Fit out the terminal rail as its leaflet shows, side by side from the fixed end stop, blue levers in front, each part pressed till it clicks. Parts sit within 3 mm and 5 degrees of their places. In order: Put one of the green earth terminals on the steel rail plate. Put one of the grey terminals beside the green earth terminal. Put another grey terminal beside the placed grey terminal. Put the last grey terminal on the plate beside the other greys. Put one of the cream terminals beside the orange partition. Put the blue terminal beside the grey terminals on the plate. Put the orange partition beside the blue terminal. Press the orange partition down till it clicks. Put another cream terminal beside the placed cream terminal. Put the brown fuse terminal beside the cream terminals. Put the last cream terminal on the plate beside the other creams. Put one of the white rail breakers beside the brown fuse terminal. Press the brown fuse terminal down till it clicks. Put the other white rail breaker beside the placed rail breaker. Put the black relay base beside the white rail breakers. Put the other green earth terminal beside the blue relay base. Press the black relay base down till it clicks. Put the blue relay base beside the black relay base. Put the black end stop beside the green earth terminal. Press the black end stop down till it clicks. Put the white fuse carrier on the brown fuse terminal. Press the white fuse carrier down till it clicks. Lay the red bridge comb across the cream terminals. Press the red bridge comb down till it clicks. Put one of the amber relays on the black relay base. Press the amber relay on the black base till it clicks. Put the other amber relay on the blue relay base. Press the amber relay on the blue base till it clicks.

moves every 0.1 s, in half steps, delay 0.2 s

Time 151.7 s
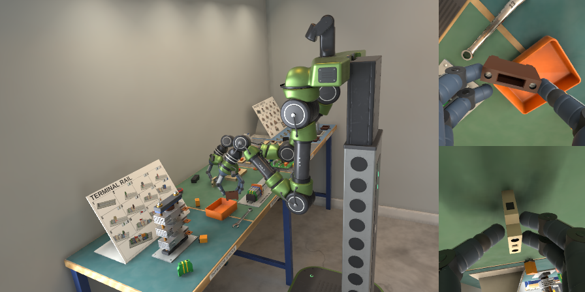C517 R477679676484586451588490454017t500483644i512517646m488518646e582643668 L500657590500600500401500483048t500533645i512464647m488473646e572657557

Rt500496501i500503501m500503501 Lt500494499m500499500
R502496499i500503501 Lt500496499i500510498
R502484499t500497501 Lt500496500i500509499m500498500
R502468499
R502452499m500501500 Lt500494499i500511498m500501500
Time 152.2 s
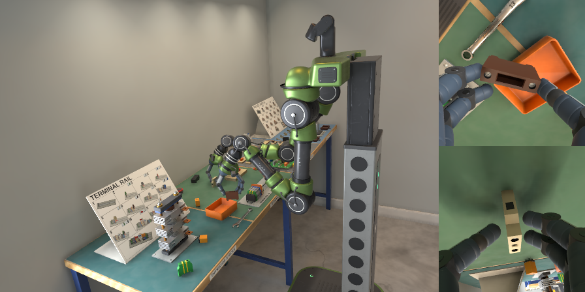C517 R477679676484586451588490454025t500478645i512521647m488521647e582643668 L500657590500600500401500483048t500533645i512464647m488472646e572657557

R503440501 Lt500492499
R504432498501506493500t500492500i500508500m500508500
R504424494503518481500t500488500i500513500m500513500 Lt500493499i500510499
R503430488506536467500t500489500 Lt500494499i500509499m500499500
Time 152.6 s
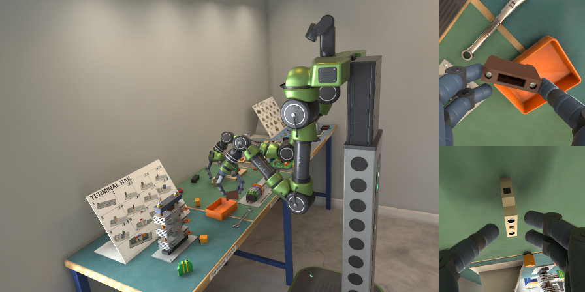C517 R477672676484586451588490454027t500477646i512521647m488521647e581642668 L500657590500600500401500483048t500534646i512464647m488472646e572657557

R506450484509554455500 Lt500496499i500508499m500498500
R506472484514568451500
R505486485516578452500 Lt500497499i500508499
R502492490522582460500 Lt500494499i500511498m500501500
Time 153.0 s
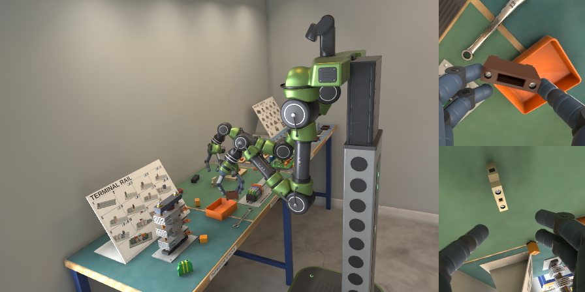C517 R478661674491590457573477436052t500465646i512534647m488534647e573637666 L500657590500600500401500483049t500534646i512464647m488472646e572657557

R499496494525586468500 Lt500491499i500513498m500503500
R499500498530586474500 Lt500489498i500513498m500504499
R500504500534586479500 Lt500490498
R501512502536580483500 Lt500492499i500511499m500501500
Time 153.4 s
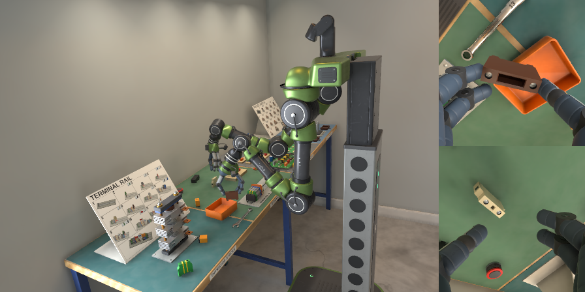C517 R478660673495595469535473410052t500465646i512534647m488534647e567633661 L500658590500600500401500483048t500534645i512464647m488472646e572657557

R502520504536572487500 Lt500495500i500510499m500498501
R502530506529556487500 Lt500496500i500509499m500497501
R504534505519538490500 Lt500497500i500508499m500496501
R505530502510522493500 Lt500497499i500507499
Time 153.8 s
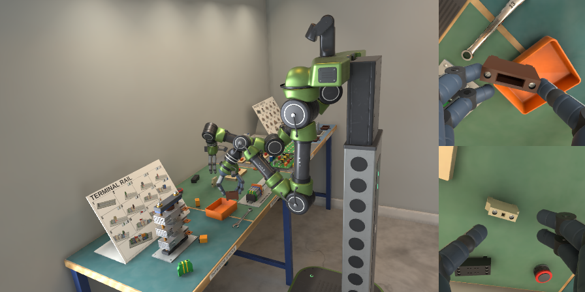C517 R478663674496600494482493402053t500465646i512534647m488534647e560626655 L500658590500600500401500483048t500533646i512463647m488473646e572657557

R505518502 Lt500497499m500497500
Lm500499500
Lt500494499i500510498m500502499
Lt500490498i500513498m500505499
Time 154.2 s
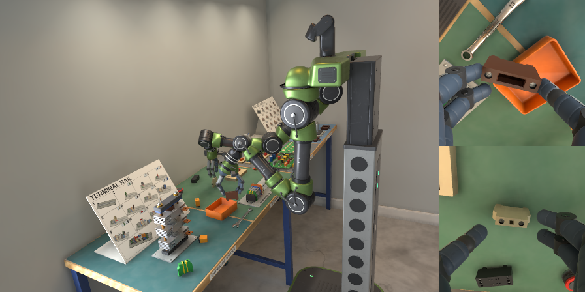C517 R478667675500600500469500405053t500465646i512534647m488534647e558625654 L500658590500600500401500483050t500534646i512464647m488470647e572657557

Lt500489498i500514498m500505499
R503502501 Li500513498
R503514501 Lt500492499i500511498m500501500
R504530498499500498500t500503500i500497500m500497500 Lt500494499i500510498m500498500
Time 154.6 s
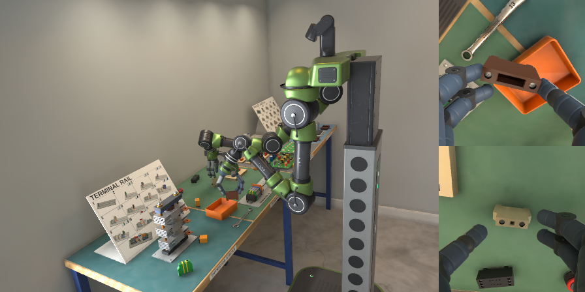C517 R478667675500600500469500405053t500465646i512534647m488534647e558624654 L500658590500600500401500483047t500533645i512464647m488474645e572657557

R504538498t500506499i500495499m500495499 Lt500496500i500509499m500497501
R502538499t500503500i500496500m500497500 Lt500497500i500508499m500496501
R503526501t500505500i500495500m500495500
R503516501t500504500i500495500m500495500 Lt500495499i500510499m500499500
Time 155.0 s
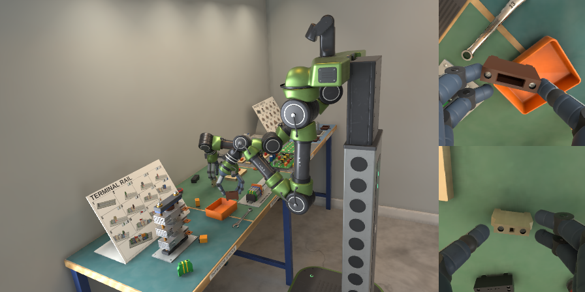C517 R478673675501600500469500405045t500469645i512531646m488531646e559625654 L500658590500600500401500483049t500534646i512464647m488472646e572657557

Rt500505500i500495500m500495500 Lt500494499m500501500
R503502503t500505499i500496499m500496499 Lt500493498i500511498
R504500505t500516495i500489497m500488497
R505498507t500525490i500481494m500480494 Li500509499
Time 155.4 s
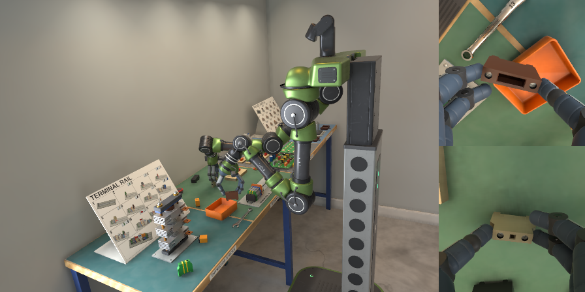C517 R478675675500600500469500405037t500472645i512526647m488528647e559625654 L500658590500600500401500483049t500534646i512464647m488471646e572657557

R504492505m500478493
R503484503t500518493i500491497m500477493
R503474501t500511498i500500501m500478495 Li500511498
R502468499t500506500i500505503m500481496
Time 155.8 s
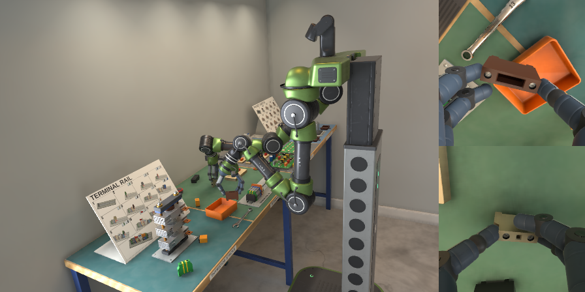C517 R478674676501600500469500405023t500480643i512508641m488532647e559625655 L500658590500600500401500483048t500533645i512463647m488472646e572657557

R502474499t500504500i500507503m500484496
Rt500502499i500508502m500487497
Rt500502500i500508502m500489498
R503496501t500501500i500507502m500491499
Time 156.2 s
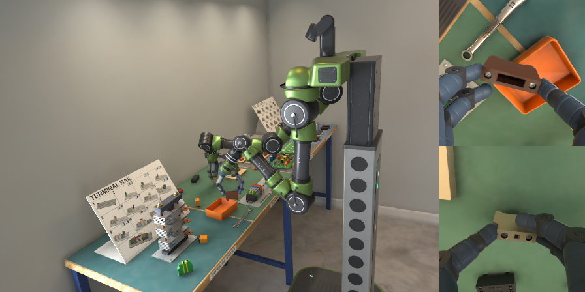C517 R478671675500600500469500405027t500477645i512513644m488530647e559625655 L500658590500600500401500483048t500533645i512464647m488472646e572657557

hold
hold
R508482494500492504500m500493498
R516466482499484507500t500505499i500499500m500491498
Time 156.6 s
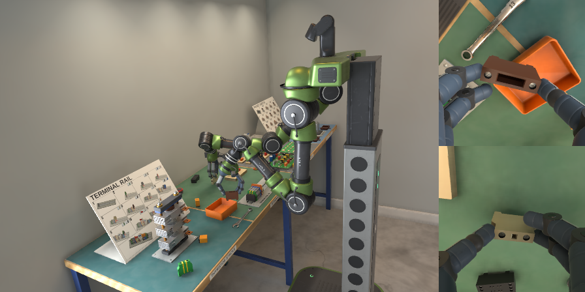C517 R478670676500600500469500405033t500474645i512521646m488528647e559625655 L500658590500600500401500483048t500533645i512464647m488472646e572657557

R537450460496466510500t500510497i500495498m500487496
R555442440493452509500t500516495i500491497m500483495
R575444425490440507500m500482495
R586450420490434502500t500515495i500494498m500481494
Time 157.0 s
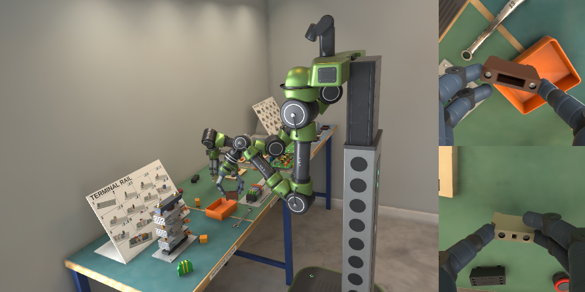C517 R483664670496600498484497401030t500476645i512517644m488528647e565632652 L500658590500600500401500483048t500533645i512464647m488472646e572657557

R595460423491430499500t500513496i500498499m500482495
R600468429492426497500t500511497i500501501m500483496
R605472436495426498500t500510497m500484496
R608476441497424497500t500509498i500502501
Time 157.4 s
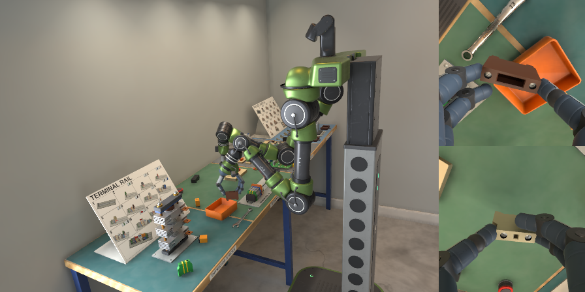C517 R497656657497600491524492403027t500477645i512512643m488529647e578642649 L500658590500600500401500483048t500533645i512464647m488472646e572657557

R610480447499424498500t500508498i500502500m500485496
R610484453502422499500
R610488462505422502500t500507498i500502500
R608492467508422503500i500501501m500484496
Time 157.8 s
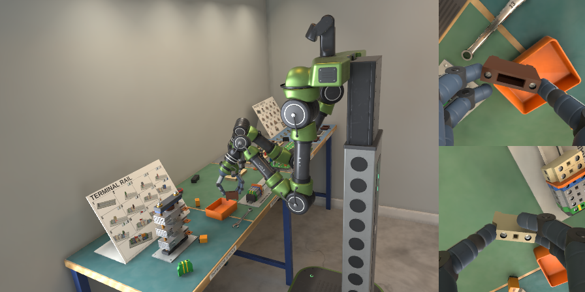C517 R516653648502600490563491423028t500477645i512514644m488529647e593650647 L500658590500600500401500483048t500533645i512464647m488472646e572657557

R601504472510426504500t500508498m500483496
R588514478511434506500t500510497i500499500m500482495
R565530483509450505500
R540536492505468502500t500509498m500483496
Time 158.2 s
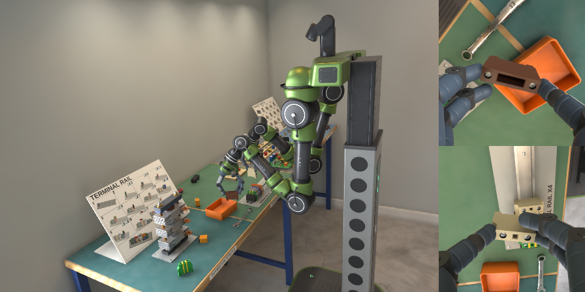C517 R532653643502600497590497456029t500476645i512515645m488529647e610655648 L500658590500600500401500483048t500533645i512464647m488472646e572657557

R520530496m500484496
hold
hold
Rt500508498i500501501m500486497
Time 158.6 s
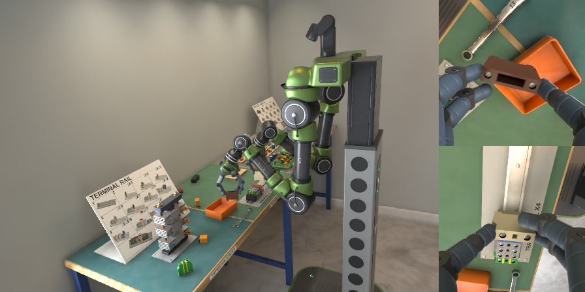C517 R537658642501600500595499469029t500476645i512515644m488529647e618657649 L500657590500600500401500483048t500533645i512464647m488472646e572657557

Rm500487497
Rt500507498i500502500
R499508498t500506498
R498524496m500488497
R498542494t500507498m500485496
R498556496t500510497i500498499m500483495
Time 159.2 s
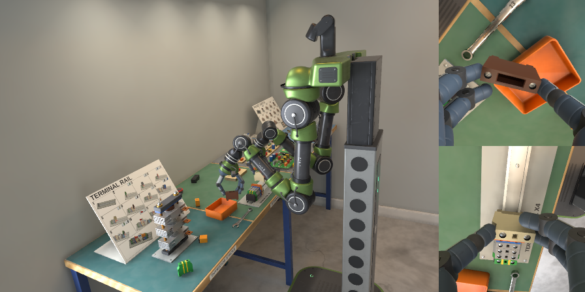C517 R537659642501600500595499469030t500476645i512516644m488529647e620657649 L500657590500600500401500483048t500533645i512464647m488472646e572657557

R501558497t500512497i500497499m500482495
R500552496t500513496i500496499m500482495
R499542494
R498532496t500512497i500499500
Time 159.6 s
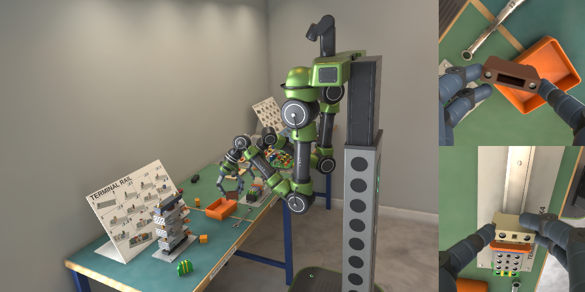C517 R537668641502600500595498469028t500476645i512515644m488528647e625657650 L500658590500600500401500483048t500533645i512464647m488472646e572657557

R501526497t500510497m500484495
R502524499i500501501m500485496
R503524501t500509498i500502501
R503526501
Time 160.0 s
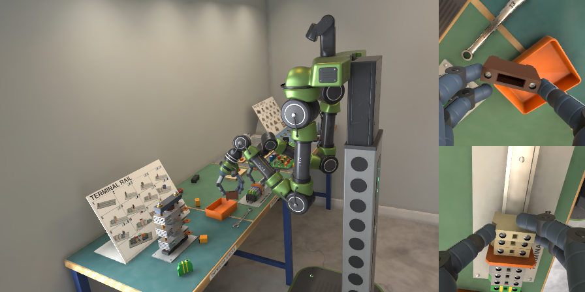C517 R536673641502600500595498469028t500476645i512513643m488529647e627657651 L500658590500600500401500483048t500533645i512464647m488472646e572657557

R503528501
Rt500513496i500499500
Rt500510497i500501500m500486499
Rt500506498i500504501m500489500
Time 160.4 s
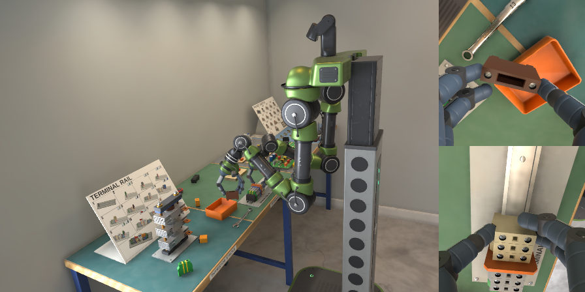C517 R536675641501600499595499469029t500476645i512515644m488529645e628657651 L500657590500600500401500483048t500533645i512464647m488472646e572657557

Rt500504499i500505501m500490500
hold
R504520500i500503501m500490501
R504510500t500501500i500504501m500493501
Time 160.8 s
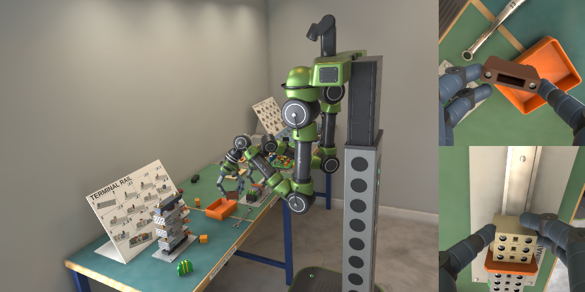C517 R536675641502600499595498469031t500476644i512518645m488530645e628657651 L500658590500600500401500483048t500533645i512464647m488472646e572657557

R504500500t500495501i500509501m500498501
R506494498t500492501i500512501m500502501
R507488497t500492501
R507472497t500493500m500503500
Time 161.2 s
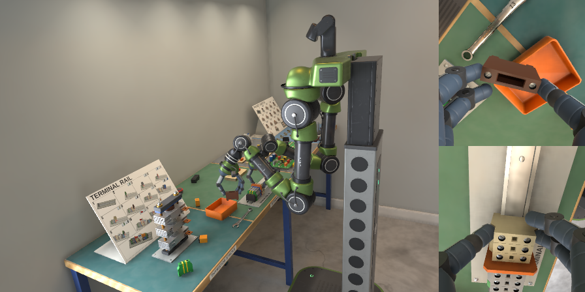C517 R536675641502600499595498469037t500473645i512524646m488530646e628657651 L500658590500600500401500483048t500533645i512464647m488472646e572657557

R503456503i500504500m500503500 L505498502
R493440525499512503500t500496500i500505500m500504500 L512496517500504500500
R481432552497526503500 L520492537499510503500
R461438582493542505500 L535484572500520504500
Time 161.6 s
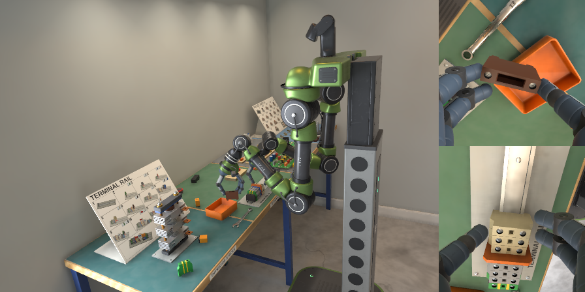C517 R537670641501600500595499469050t500465645i512532647m488533646e627657651 L500657591500600500401500483048t500533645i512464647m488472646e572657557

R445452606494552507500 L549480601500530504500
R437466622495558509500 L566478620502536504500
R436476630495558509500 L580480627502538504500
R438482635496558510500 L591482627503536503500
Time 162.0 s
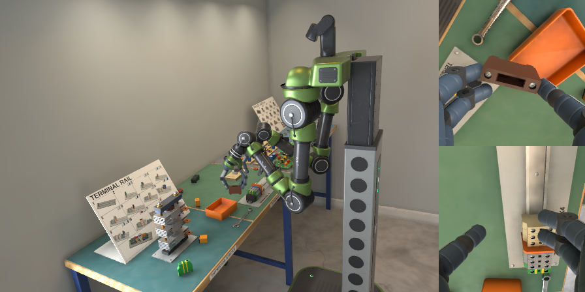C517 R528660657497600496583500444055t500463645i512536647m488535646e614656651 L507655606498600500400498498048t500533645i512464647m488472646e570657560

R442484640496556510500 L601486625503536501500
R451486645498554512500 L607494620502536499500
R457488649500552511500 L611506614501534497500
R465490652500552511500 L604520601498530496500
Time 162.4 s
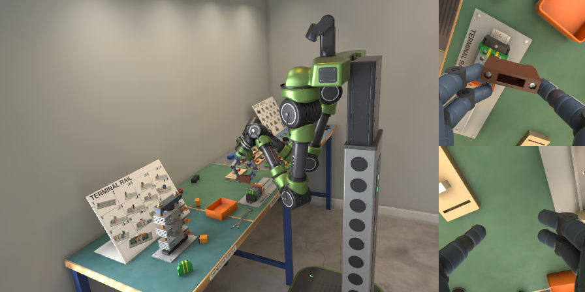C517 R519658677491599494563501423055t500463645i512536647m488535646e605654654 L520652624496600501401496517048t500533645i512464647m488472646e569657565

R470490654500550511500 L591534585498524494500
R477492655500548511500 L562542563498516494500
R484492657502548510500 L535544542498508494500
R491492658502546510500 L515532520
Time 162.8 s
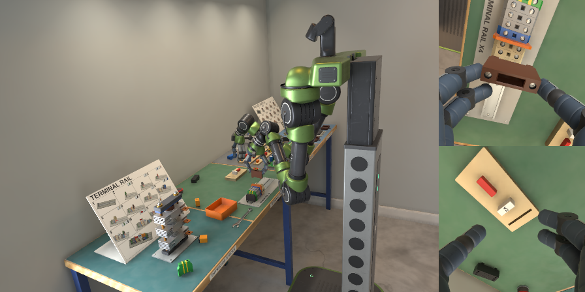C517 R512656706483599498534503406055t500463645i512536647m488535646e594649665 L538657642498600500406498534048t500533645i512464647m488472646e571656572

R498492659502546510500
R506492663502544510500 L503504501501500497500
R512494662504542509500 L502500499
R519494663504540509500
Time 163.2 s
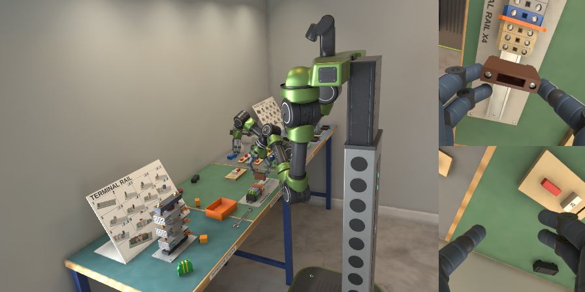C517 R510655730479598502511505401055t500463645i512536647m488535646e589645673 L539661645500600499406500535048t500533645i512464647m488472646e571656572

R525496661506540508500
R531496661506540508500
R536498661506538508500
R540502661506536508500
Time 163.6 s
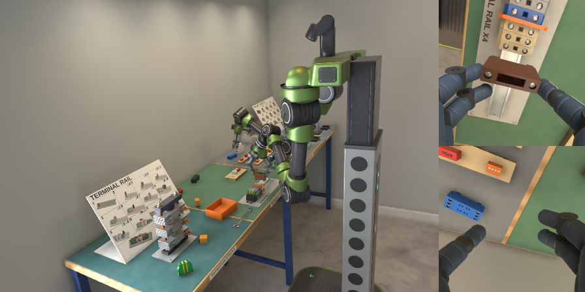C517 R513654761475596510484506401055t500463645i512536647m488535646e585637688 L539661645501600499406501535048t500533645i512464647m488472646e571656572

R542508660506534508500
R535514650505530507500
R529520635505524507500
R514524605502516506500
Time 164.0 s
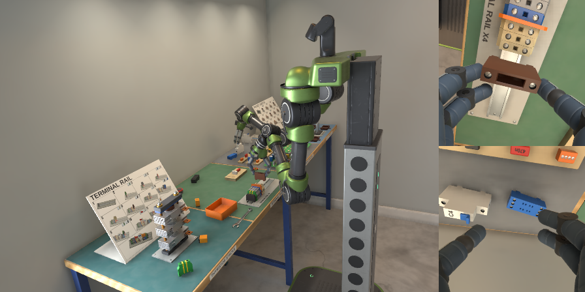C517 R519656789473595517465507407055t500463645i512536647m488535646e584628701 L539661645501600499406501535048t500533645i512464647m488472646e571656572

R502526571
R496518536502504504500
hold
hold
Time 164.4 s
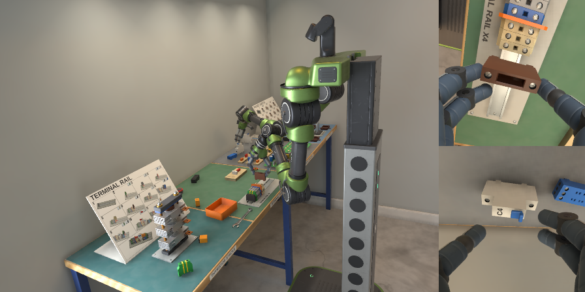C517 R521660803473594519458506409055t500463645i512536647m488535646e583621709 L539661645500600499406501535048t500533645i512464647m488472646e571656572

hold
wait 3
R498496496 L498500496
hold
R498496496
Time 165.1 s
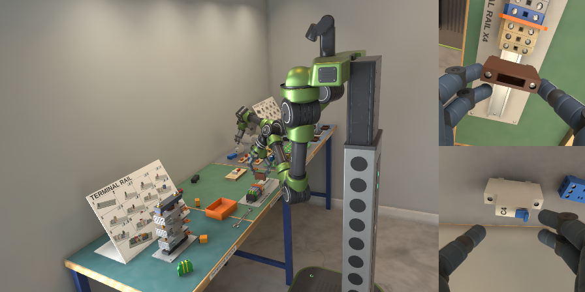C517 R521660804472594520457507410055t500463645i512536647m488535646e583620710 L539661645501600499406501535048t500533645i512464647m488472646e571656571

hold
L501498497
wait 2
R503512497
R505528496
R507544495499502498500
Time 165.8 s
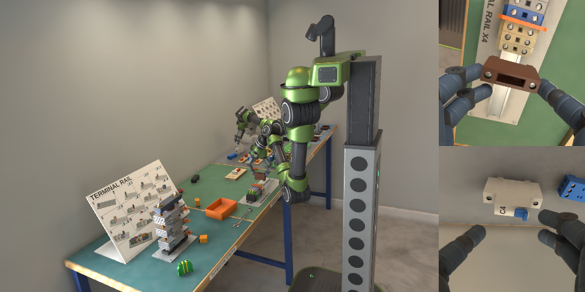C517 R520660804472594520457507410055t500463645i512536647m488535646e582620710 L539661645501600499406501535048t500533645i512464647m488472646e571656571

R506548498t500503500i500497500m500497500
R503544497t500507499i500495499m500495499
R501536497t500503500i500497500m500497500
R502524495t500505500i500495500m500496500
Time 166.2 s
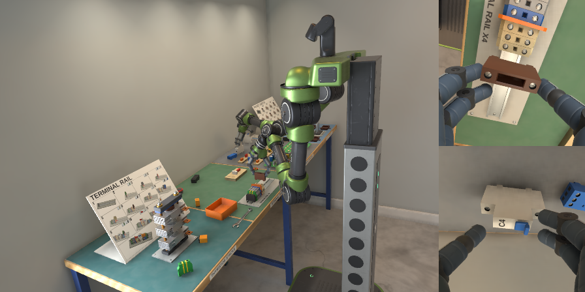C517 R521668804473594520457507410053t500465645i512534647m488534646e583620710 L539661645501600499406501535048t500533645i512464647m488472646e571656571

R503514497t500504501m500496501
Rt500505500i500495500m500496500
R503500501t500499500i500495500m500495500
R503500503t500507498i500496499m500495499
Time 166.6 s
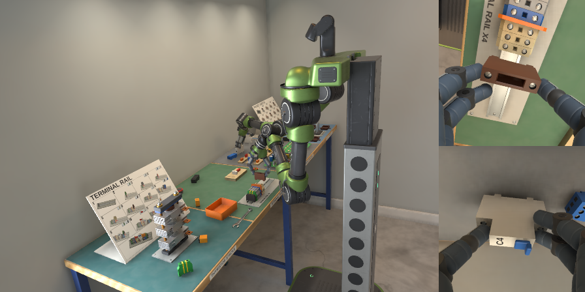C517 R521672804473594520457507410042t500470646i512529646m488530647e583621709 L539661645501600499406501535048t500533645i512464647m488472646e571656571

R504498505t500521493i500486496m500484496
R503492503t500533485i500478492m500475491
R503484501t500530486m500472490
R501474497t500523491i500490497m500472492
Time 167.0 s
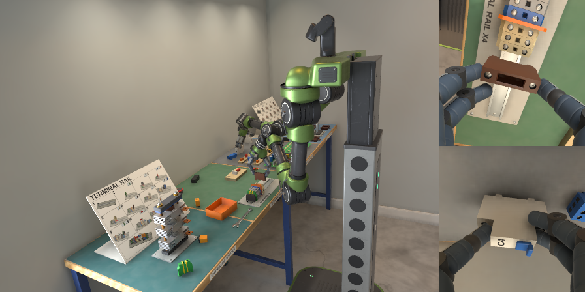C517 R521672805473594520457506410032t500475644i512519644m488530647e583620710 L539661645501600499406501535048t500533645i512464647m488472646e571656571

R501464497t500513497i500502502m500474494
R500470496t500507500i500508505m500478496
Rt500502501i500512505m500482497
Rt500503500i500510503m500484497
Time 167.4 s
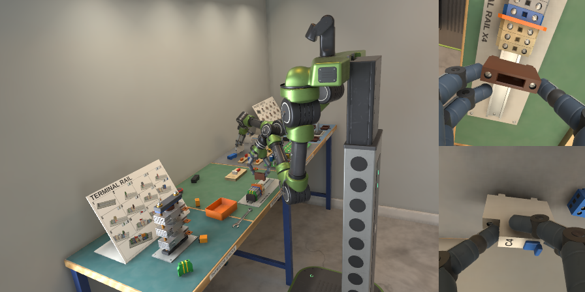C517 R522668805473594520457507410024t500480643i512508641m488535647e583620710 L539661645501600499406501535048t500533645i512464647m488472646e571656571

Rt500503499i500507501m500486497
R501496497t500503499i500505501m500488498
Rm500489498
Rt500505498m500487497
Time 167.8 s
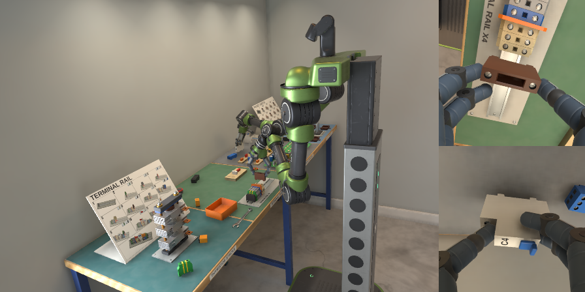C517 R521667805473594520457507410033t500475645i512519645m488531647e583620710 L539661645501600499406501535048t500533645i512464647m488472646e571656571

Rt500508498i500499500m500486497
R503496497t500509497i500497499m500485496
Rt500511497i500496499m500484496
hold
hold
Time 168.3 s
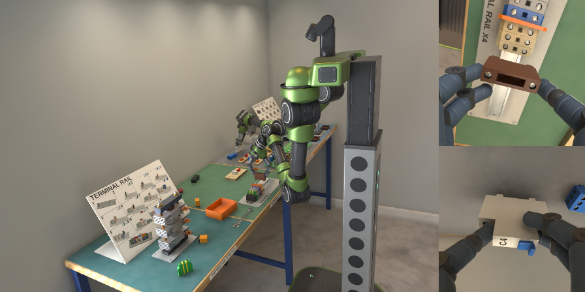C517 R522667805473594520457507410033t500475645i512519645m488530647e583620710 L539661645501600499406501535048t500533645i512464647m488472646e571656571

Rt500510498m500485497 L500516496498500501500
Rt500509498i500501500m500486497 L500532496
Rt500508498m500487497 L500552496
Rt500507498i500502500m500487497 L500558496
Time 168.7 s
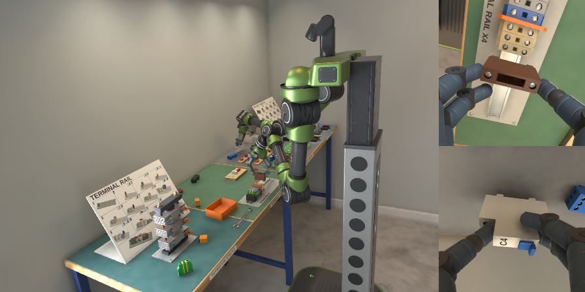C517 R522667805473594520457507410032t500475645i512517644m488531647e583620710 L539663645500600498406501535048t500533645i512464647m488472646e571656570

Rt500506499i500502501m500488497 L499556494
L499548492
Rm500486497 L497536493500500500500
Rm500487497 L498528494
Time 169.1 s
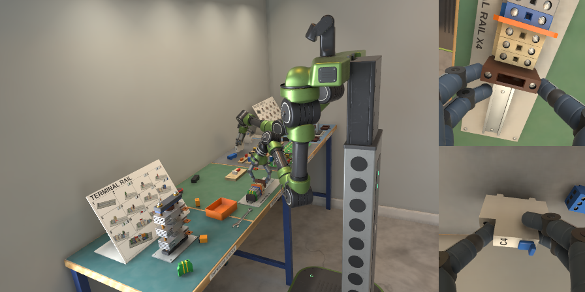C517 R522667805473594520457507410034t500474645i512519645m488531647e583620710 L539673645500600498406501535048t500533645i512464647m488472646e572657565

Rm500489498 L498516496
Rt500506499i500501500 L501508497
hold
Rt500505499m500490498
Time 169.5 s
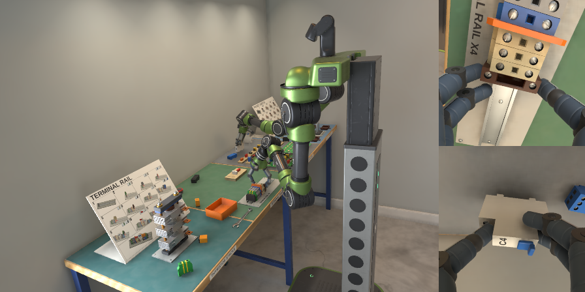C517 R522667805473594520457507410034t500474646i512520645m488530647e583620710 L539676644500600498406501535048t500533645i512464647m488472646e573657563

Ri500501500 Lt500493500i500512498m500501500
Ri500501500
Rm500489497 Lt500496500i500506499
L501500497t500500499i500499500m500499500
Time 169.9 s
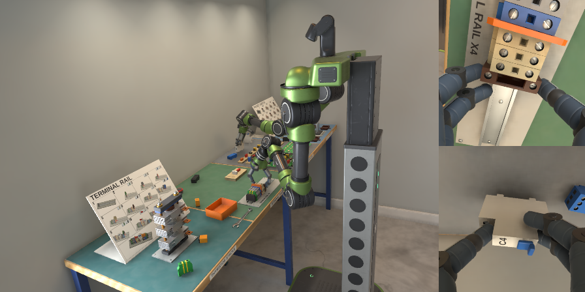C517 R522667805473594520457507410035t500474646i512521645m488530647e583620710 L539676644500600498406501535048t500534646i512464647m488472646e573657563

Rt500506498m500488497 L501498497t500501499m500498500
Rt500507498i500499500 Lt500502499i500498500m500497500
Rt500508498m500488497 Lt500503500i500497500m500495500
Rt500509498i500497500m500486497 Lt500505500i500495500m500492500
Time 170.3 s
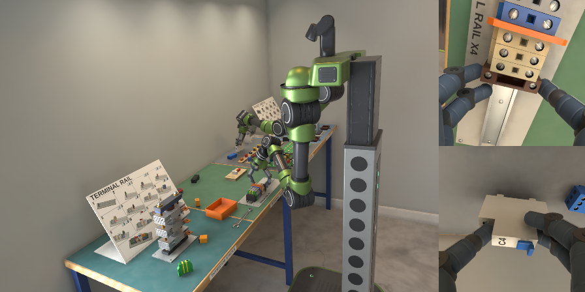C517 R522667805473594520457507410035t500474646i512521645m488530647e583620710 L539676644500600498406501535051t500535645i512462647m488471646e573657563

Ri500498499 Lt500505500m500490500
Li500499500
Rt500508498m500488497 Lt500502501i500501500
Rt500507498i500501500
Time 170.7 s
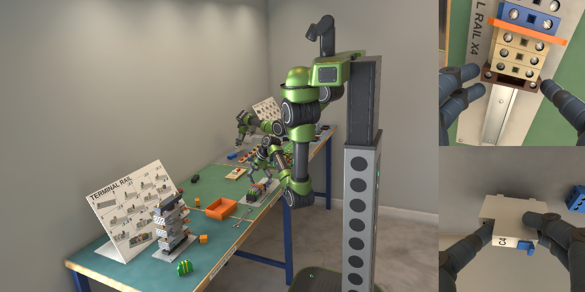C517 R522667805473594520457507410033t500474646i512519645m488530647e583620710 L539676644500600498406501535063t500540645i512458647m488462646e573657563

Rm500489498 L503490497
Rm500487497 L507472495
Rt500508498 L517462488
Rm500486497 L529466481497502503500
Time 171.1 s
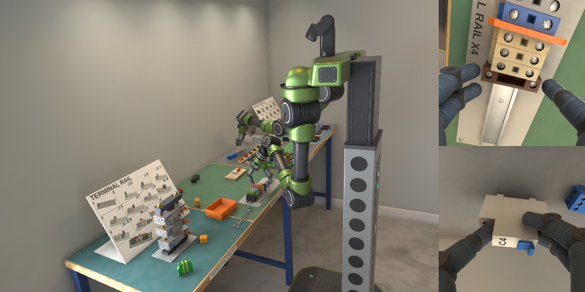C517 R522667805473594520457507410034t500474645i512519645m488530647e583620710 L539675644500600498406501535064t500541646i512459647m488460646e573657563

Rt500509498i500499500 L541478474496502506500t500498500i500502500m500502500
L547492472494502507500t500491499i500506500m500506500
L539504475493502505500t500496499i500503500m500503500
Rt500508498m500487497 L527516482t500501500i500501500m500500501
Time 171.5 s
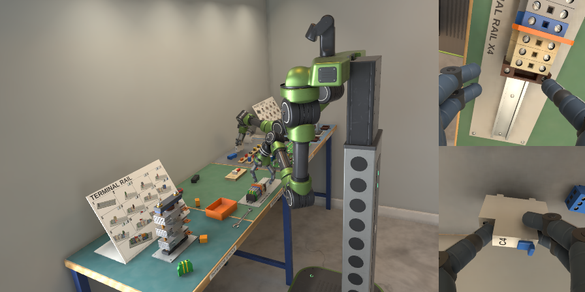C517 R522667805473594520457507410033t500474645i512519645m488530647e583620710 L545670641498600496407499536060t500538646i512461647m488462646e573657562

L514524487498500501500m500498500
Rt500507498i500501500m500488497 L507528491
Rt500506499i500502501 L504532490
L505538487
